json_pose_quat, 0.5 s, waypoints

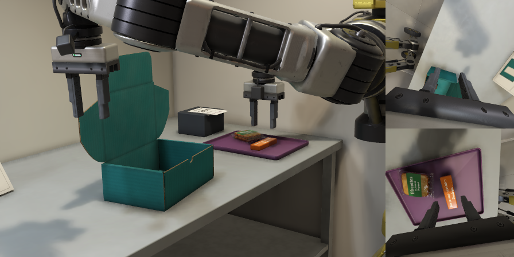R 435 -384 77, 0 0 -100, -99 11 0, 52. L 486 290 231, 2 -7 -100, 99 17 1, 44. Base. Camera -148 971 406, 51 -83 -23, -86 -52 -3
{"right": {"position": [0.435, -0.384, 0.077], "rotation": [0.001, 0.666, -0.746, -0.001], "gripper": 0.052}, "left": {"position": [0.486, 0.290, 0.231], "rotation": [0.028, 0.644, 0.765, -0.020], "gripper": 0.044}, "base": [0.000, 0.000, 0.000]}

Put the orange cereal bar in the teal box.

{"right": {"position": [0.436, -0.370, 0.021], "rotation": [0.002, 0.665, -0.747, -0.001]}, "left": {"position": [0.486, 0.289, 0.231]}}
